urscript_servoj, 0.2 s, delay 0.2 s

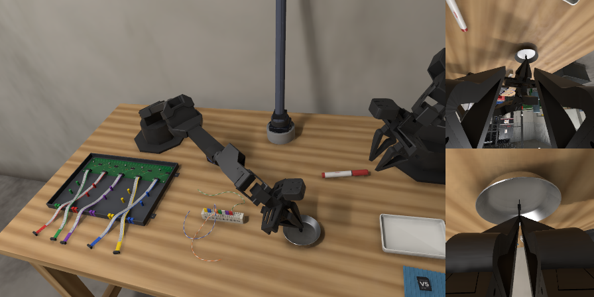R joints 53 60 36 30 55 -44, 407 132 40, -3 65 -76, -100 4 7, 1. L joints 18 -29 131 32 56 -64, 302 296 193, 25 -54 -80, 93 36 4, 35. Camera 956 229 795, -69 -34 -64, -31 94 -16
servoj([0.9264, 1.0474, 0.6281, 0.5313, 0.9572, -0.7765]) # right
rq_move(252) # right
servoj([0.3210, -0.4986, 2.2813, 0.5572, 0.9699, -1.1235]) # left
rq_move(119) # left

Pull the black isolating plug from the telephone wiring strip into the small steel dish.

servoj([0.9264, 1.0472, 0.6288, 0.5331, 0.9570, -0.7778]) # right
rq_move(255) # right
